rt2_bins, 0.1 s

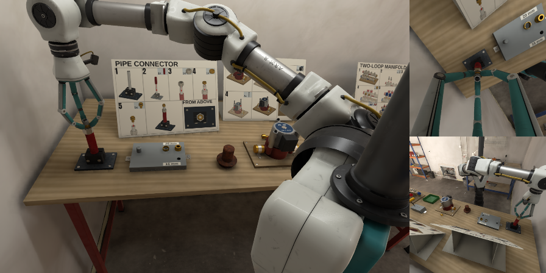R 661 99 161, 0 0 -100, -99 14 0, 17, tips 0 -16 199, 13 7 199, -13 7 199. Camera 52 263 547, 52 -61 -60, -72 -69 9

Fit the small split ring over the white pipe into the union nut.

0 128 128 128 128 128 128 252 128 127 129 129 128 129 128 128 128
